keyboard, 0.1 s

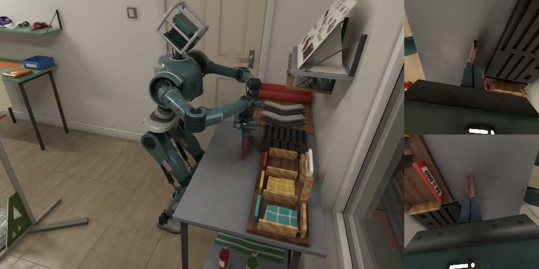R 230 737 1177, 8 99 14, -95 3 30, 2. L 284 738 1364, -3 99 -15, 96 -2 -29, 2. Base. Camera 1629, 1 52 85, 100 -2 0

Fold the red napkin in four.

R> a5 f4 w2 l1 x2 L> a6 f4 w2 l1 x2
